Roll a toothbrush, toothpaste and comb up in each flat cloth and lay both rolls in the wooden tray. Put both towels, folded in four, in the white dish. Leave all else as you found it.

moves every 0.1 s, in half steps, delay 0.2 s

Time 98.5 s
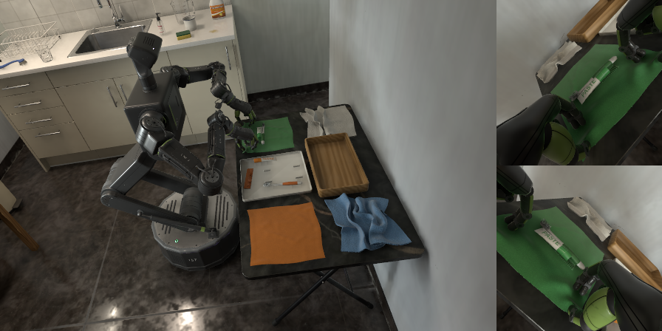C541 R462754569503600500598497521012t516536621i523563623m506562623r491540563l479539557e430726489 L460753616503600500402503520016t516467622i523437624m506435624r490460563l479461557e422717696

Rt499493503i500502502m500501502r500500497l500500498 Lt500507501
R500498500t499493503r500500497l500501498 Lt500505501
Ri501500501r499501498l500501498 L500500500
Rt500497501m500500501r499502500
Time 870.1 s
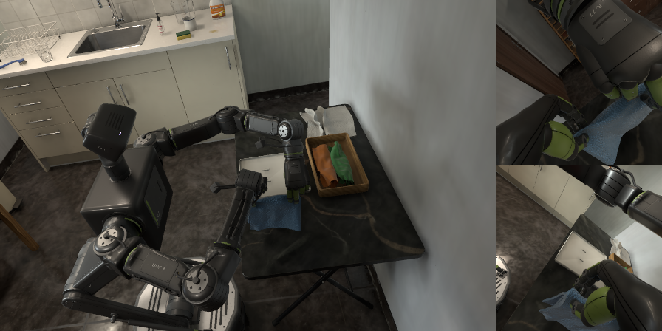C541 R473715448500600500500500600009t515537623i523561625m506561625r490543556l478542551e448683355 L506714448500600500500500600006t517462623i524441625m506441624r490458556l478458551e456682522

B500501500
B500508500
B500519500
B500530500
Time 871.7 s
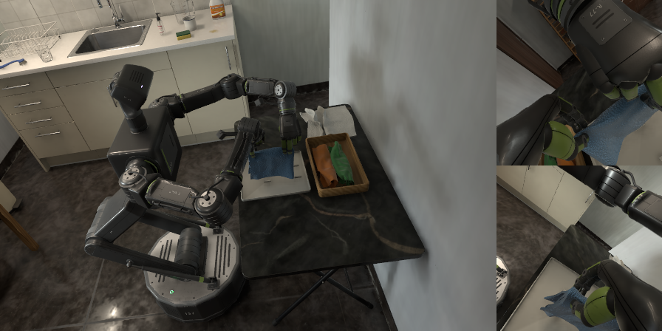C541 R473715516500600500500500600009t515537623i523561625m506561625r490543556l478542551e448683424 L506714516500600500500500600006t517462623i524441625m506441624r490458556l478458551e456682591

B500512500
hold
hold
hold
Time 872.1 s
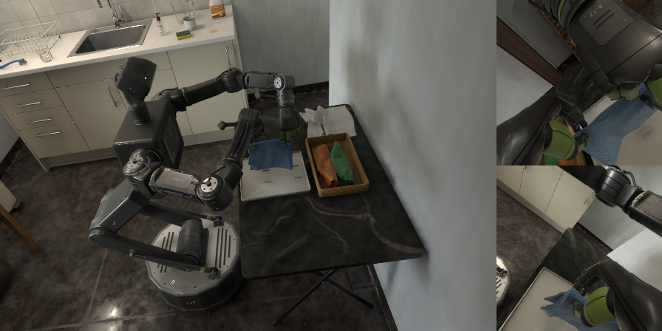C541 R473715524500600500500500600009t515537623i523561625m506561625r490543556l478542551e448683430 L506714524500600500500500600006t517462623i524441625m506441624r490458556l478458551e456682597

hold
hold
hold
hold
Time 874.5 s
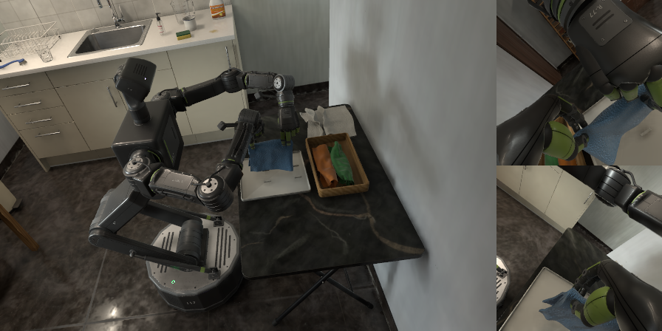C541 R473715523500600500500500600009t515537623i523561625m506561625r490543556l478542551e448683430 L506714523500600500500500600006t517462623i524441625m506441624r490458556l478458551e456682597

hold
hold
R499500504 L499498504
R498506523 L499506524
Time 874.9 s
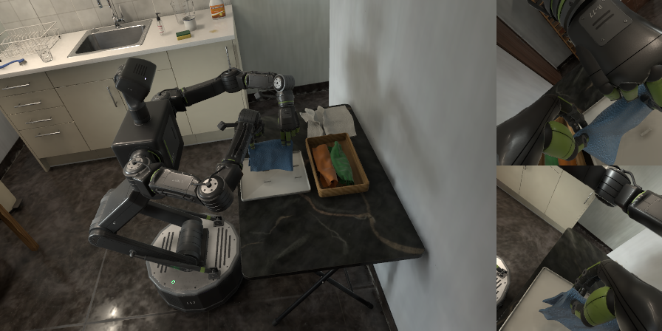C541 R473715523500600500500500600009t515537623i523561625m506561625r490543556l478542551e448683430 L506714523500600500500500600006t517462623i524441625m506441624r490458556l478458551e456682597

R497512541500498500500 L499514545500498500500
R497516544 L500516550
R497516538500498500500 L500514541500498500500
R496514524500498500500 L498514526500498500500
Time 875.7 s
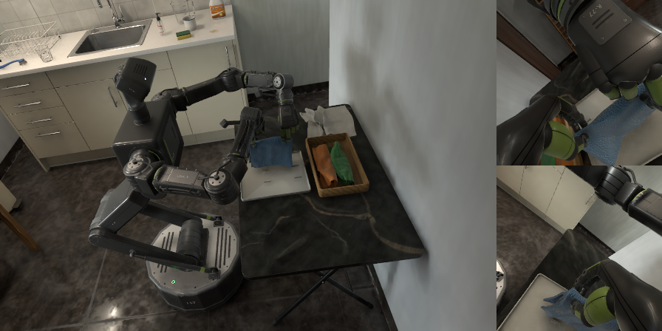C541 R473721534500600500497500600009t515537623i523561625m506561625r490543556l478542551e453686439 L506720535500600500497500600006t517462623i524441625m506441624r490458556l478458551e453686606

R496510472500498500500 L499510475500498500500
R496512469 L499510469
R496512466 L499512469e506498479
R496512463503498500500e483506468 L499512466504500498500
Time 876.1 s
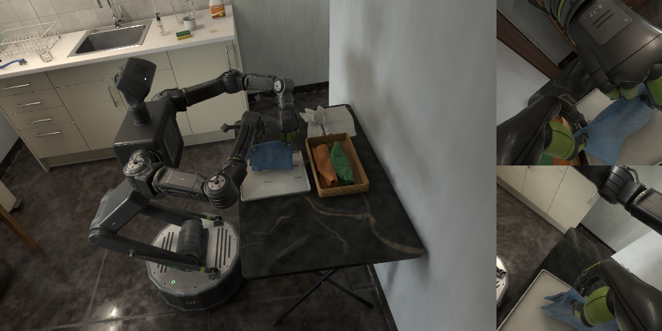C541 R473723529500600500496500600009t515537623i523561625m506561625r490543556l478542551e451688434 L506722530499600500496500600006t517462623i524441625m506441624r490458556l478458551e454688603

R497512462506500500500e479508461 L499510463507500498500
R497510462507500498500 L499508460506500500500
R497516462507500501500 L499514463506498500500
R498514465507500501500 L499514466507498498500
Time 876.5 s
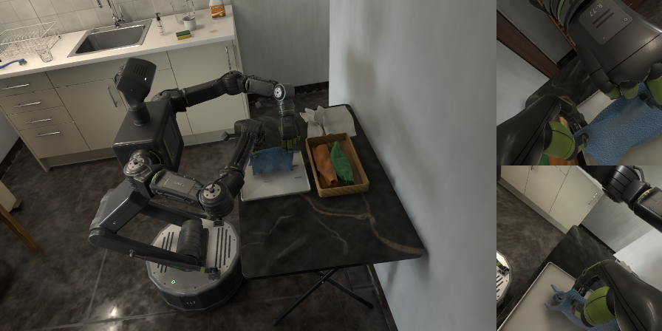C541 R473726521500600503496497600009t515537623i523561625m506561625r490543556l478542551e446691426 L506726523500600503496497600006t517462623i524441625m506441624r490458556l478458551e456686597

R496516469508500500500 L499516469508500500500t500488496m500506498
R496518472508500500500 L499516472508500500500
R498520470508500500500 L499518472508500500500
R498520473510500501500 L499520475510500498500
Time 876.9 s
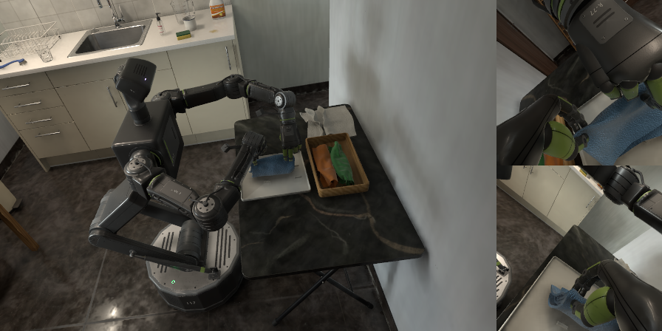C541 R473730514500600509496491600009t515537623i523561625m506561625r490543556l478542551e441696419 L506729515499600509496491600006t517462623i524441625m506441624r490458556l478458551e458686589

R497520477509500503500 L498520479508500500500
R497512486 L498512487506500500500i499508498
R497502497501500499500
hold
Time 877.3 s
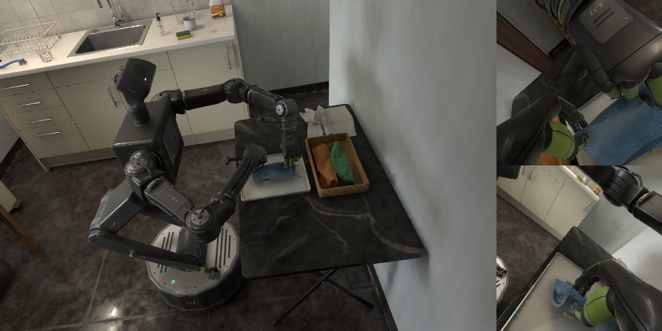C541 R473735508499599515496485599009t515537623i523561625m506561625r490543556l478542551e436700414 L506734510499599515496485599006t517463623i524441625m506441625r490458556l478458551e458687582

Li498507497m499507497
Lt499487495
R499500499 L500498500
R497508489503500500500 L500506489503500500500
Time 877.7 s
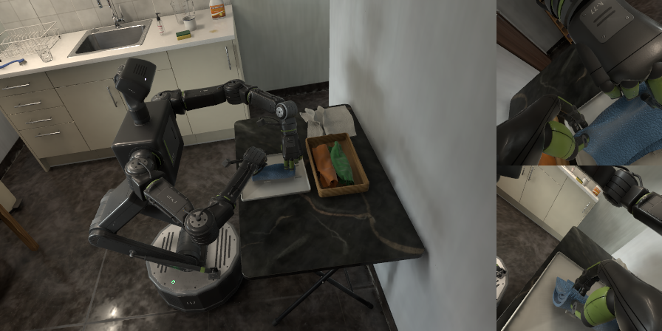C541 R473735508500599516496484599009t515537623i523561625m506561625r490543556l478542551e436700414 L506734510499599516496484599006t517463623i524442625m506442625r490458556l478458551e458687582

R498518479507500501500 L498516479507500501500t500487496
R498522473510500501500 L498522473508500500500
R498522473508500500500 L499520475508500500500
R498518476508500500500 L499518477508500500500
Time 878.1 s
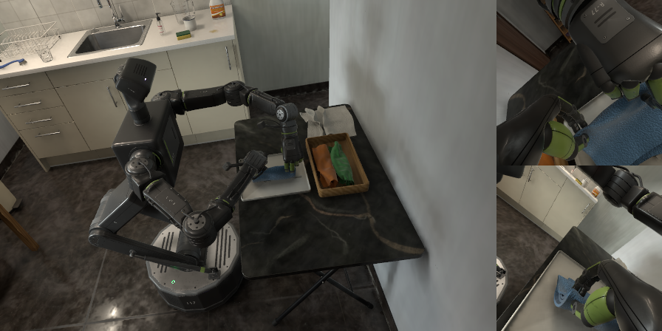C541 R473738505499598519496481598009t514537623i523561625m506561625r490543556l478542551e432703411 L506737506499598519496481598006t517463623i523442625m506442625r490458556l478458551e458688575

R498518479508500500500 L499518480510500498500
R497518480507500501500 L499518480508500500500
R497518480507500501500 L499516480508500500500
R498516482508498500500 L499514483507500498500
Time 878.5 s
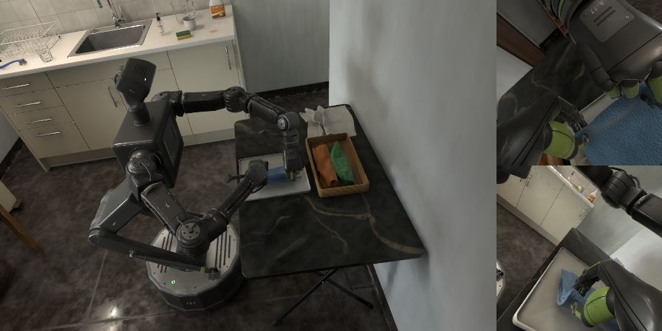C541 R473742500499597526496474596009t514537623i523561625m506561625r490543556l478542551e427706407 L506742501499596526496474596006t517463624i523442625m506442625r490458556l478458551e457689566

R497516483508500500500e484506491 L498514484507500498500
R497514486507500501500 L500514486508500500500
R498512487506500500500 L500512489507500501500
R497508492 L498506493503500500500
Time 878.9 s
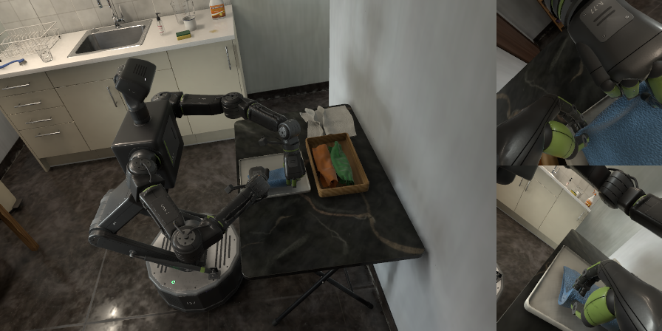C541 R473746496499595532496468595009t514537623i523561625m506561625r490543556l478542551e423708405 L506745497499595532496468595006t517463624i523442625m506442625r490458556l478458551e455690556

hold
hold
hold
hold
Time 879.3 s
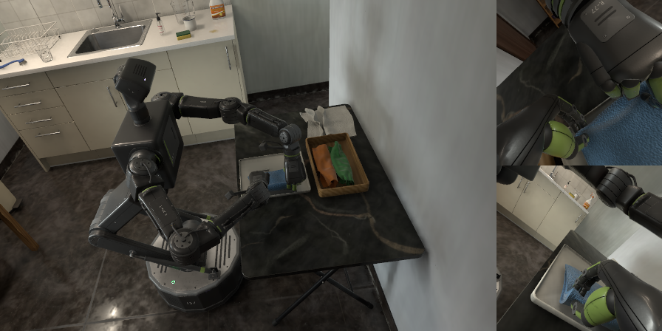C541 R473748494499594534496466594009t514537623i523561625m506561625r490543556l478542551e422709405 L506747496498594534496466594006t517463624i523442625m506442625r490458556l478458551e454691553

hold
Rt502505498i500498499m500497498r500499502l500499501 Lt499494498i500503499m500501499r500501502l500501501
Rt501494501i500505500m500504500r500498507l500499503 Lt498506500i500494500m500493500r500502506l501501503
Rt501487502i500509501m500509501r500498506l501497506 Lt498514500i500488500m500488500r500503507l501503506
Rt502486502i500510501m500510501l501498507 Lt498515500i500488500m500488500r500501507l501502507
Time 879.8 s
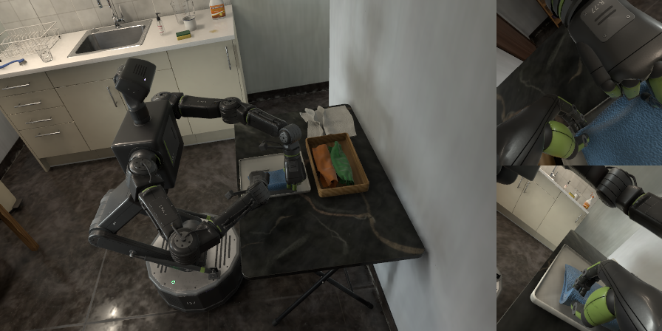C541 R473748494499594534496466594012t514535623i524562625m506562625r490541558l478541552e422709405 L506747496498594534496466594009t517464624i524440625m506439625r490459558l478459552e454691553

Rt501489501i500506501r500500502
Rt500496500i500502500m500503500r500500502 Lt500505500i500497500m500497500r500499503
Rr500500502 Lt500501500l500500501
Rr500500502l500500501 Lm500501500l500500501
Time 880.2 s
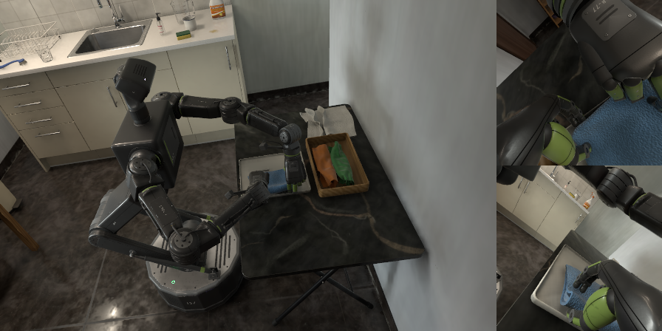C541 R473748494499594534496466594035t515522625i523571626m506572626r490541563l479539559e422709405 L506747496498594534496466594035t515478624i524428625m506428625r490460565l479461559e454691553

R500496500r500500502 L497496500
R499496499
R498496496 L497496497
R498496496 L497496497
R498496496 L497494494
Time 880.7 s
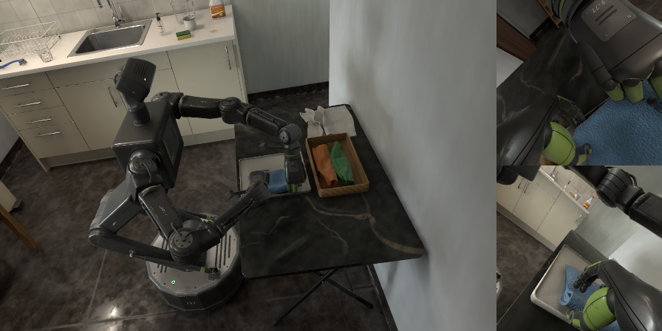C541 R473748494499594534496466594034t515522624i523571625m506572626r490541565l478539560e422709404 L506747496498594534496466594035t515478624i524428625m506429625r490459566l479461560e454691552

R498494496 L497494494
R498492493 L496494493
R498492490 L497492492
R498490487500500500500 L498490487
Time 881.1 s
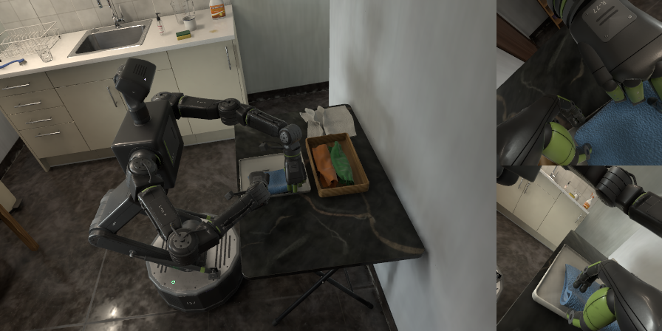C541 R473747493499594534496466594034t515522624i523571625m506572626r490541565l478539560e421708404 L506746494498594534496466594035t515478624i524428625m506429625r490459566l479461560e453691550

R498488487 L498486487
R497484492494500500500 L497482492496500499500
R498478496489500500500 L497478497490500499500
R500470500489500500500 L497470503487500499500
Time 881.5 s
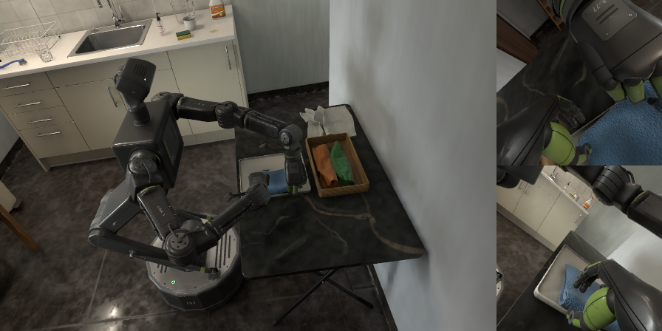C541 R473745490499594534496466594034t515522624i523571625m506572626r490541565l478539560e420707403 L506744491498594534496466594035t515478624i524428625m506429625r490459566l479461560e451690544

R499462501489500500500 L496464502487500499500
R497456500487500499500 L497456500487500499500
R497456500487500499500 L497456500489500500500
R499470501 L496470502
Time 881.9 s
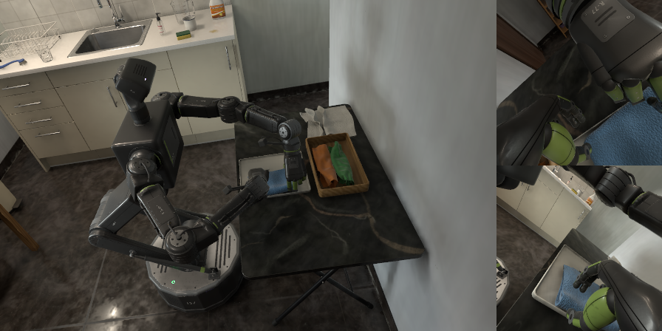C541 R473738489499597525496475597034t515522624i523571625m506572626r490541565l478539560e422703403 L506738490499597525496475597035t515478624i524428625m506429625r490459566l479461560e454687553

L497488503497500500500
hold
hold
hold
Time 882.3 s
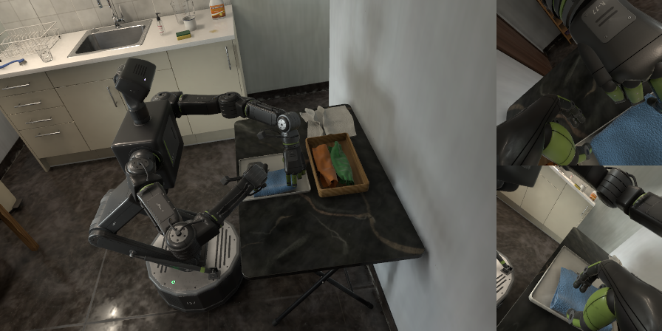C541 R473734488499598521496479598034t515522624i523571625m506572626r490541565l478539560e423701404 L506733490499598521496479598035t515478624i524428625m506429625r490459566l479461560e455686555

hold
R497498503
R496498504 L494498503
hold
L497498503
hold
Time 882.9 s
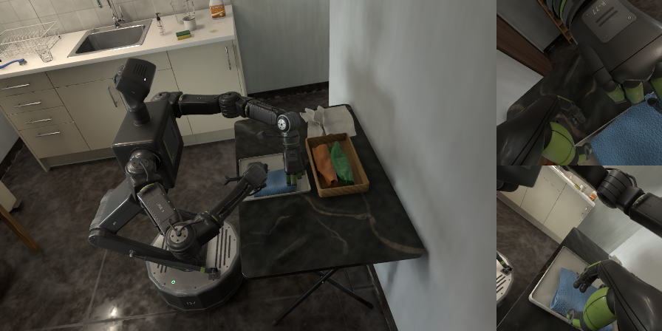C541 R473734489499598521496479598034t515522624i523571625m506572626r490541565l478539560e423701404 L506733490499598521496479598035t515478624i524428625m506429625r490459566l479461560e455686556

hold
R499488499496514502500t500501500i500499500m500499500 L498488520496488499500t500499500i500501500e510490545
R501480496490528502500 L497480538490474496500t500494499i500503499m500502499r500500499l500500499e520484593
R504476498489534503500 L496476551489470495500t500498500i500501500m501500500r500501500l501500500e514482604
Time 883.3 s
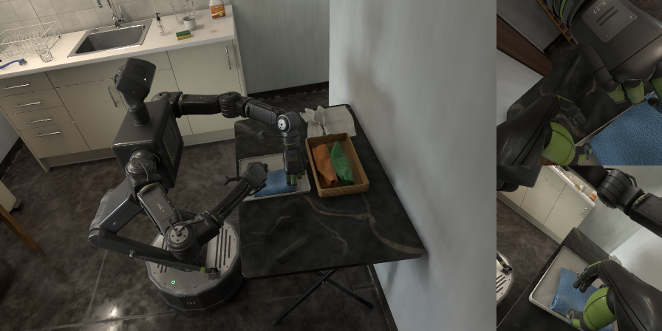C541 R473733488499598520500480598034t515522624i523571625m506572626r490541565l478539560e423700403 L506732491499598520492480598034t515478624i524428625m506429625r490459566l479461560e456685559

R507478501489534503500 L493478548490470496500t500493499i500503499m500503499r500500499l500500499
R513480498490534502500 L496478545489470498500t500503501i500498501m500498501r500500501l500500501
R513482498490534502500e501472499 L496480545489470498500t500497500i500501500m500501500r499500500l500500499
R516482501489534503500 L497482550490470496500t500504501i500499501m500499501r500500501l500500501
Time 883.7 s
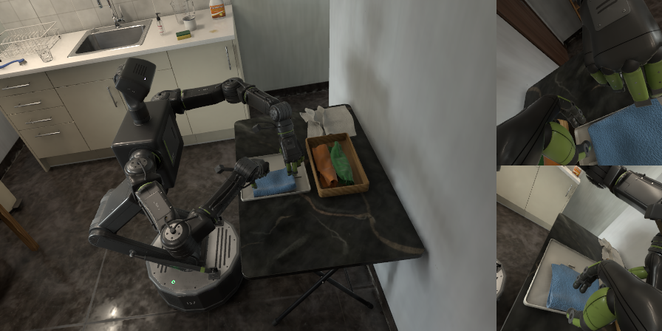C541 R475729487501599511526489596033t515523624i523570625m506571626r490541565l478539560e422696402 L505727501498599511469489595027t515473623i524431625m506431624r490460565l479461559e458681580

R516482504489534503500 L497484550490472496500
R519486504489534503500 L499486551489472498500e486484564
R520490502490534502500 L497490550490470496500
R521490504494534500500 L497492550494468497500
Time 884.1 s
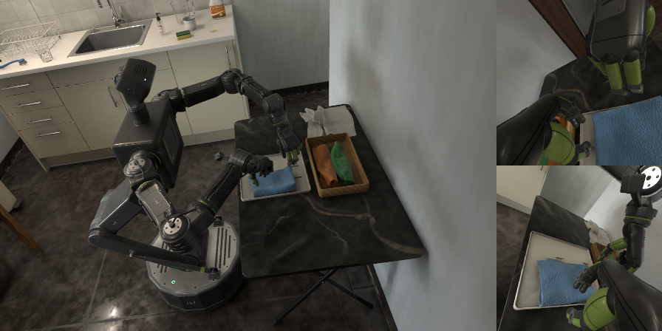C541 R479726487501600503550497587033t515523624i523570625m506571626r490541565l478539560e424690403 L505725511499600503449497586032t515476624i524430626m506430625r490460566l479461560e455678596

R523492505497532500500 L497496550497466500500
R527492506500532500500 L502494551500466500500
R531492510500532500500 L503496552500466500500
R537492513500532500500 L504494551500466500500
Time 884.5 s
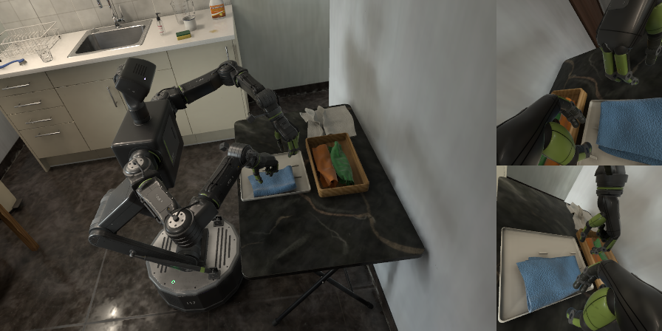C541 R485724488500600500570500571033t515523624i523570625m506571626r490541565l478539560e428688406 L505724522500600500429500570032t515477624i524430626m506429625r490460566l479461560e452675606

R540492516500534500500 L504496554500466500500e484482526
R543492519499534499500 L506496555500466500500e484484526
R547494520499532499500 L506494555500466500500e486486520
R552494521500532500500 L509496555500466500500
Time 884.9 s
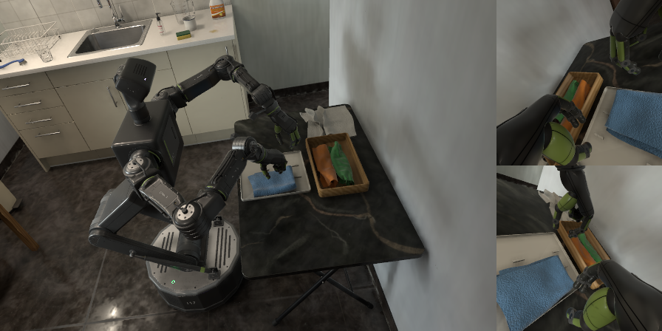C541 R494723491500600500586500552033t515523624i523570625m506571626r490541565l478539560e435686412 L507723533500600500413500550032t515477624i524430626m506429625r490460566l479461560e448672613

R554496521500532500500 L507498556500466500500
R556496522499532499500 L507496556501466501500
R553496522500530497500 L509496552503470500500
R530496515500520497500 L505498532501482499500
